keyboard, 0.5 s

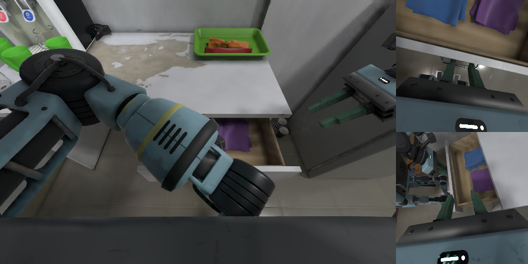R 290 261 214, -74 66 -10, 1 15 99, 40. L 61 412 108, 0 94 34, 100 0 1, 30. Base. Head 0 57. Camera 495, 0 84 54, 100 0 0

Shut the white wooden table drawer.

L> a1 f2 w38 i10
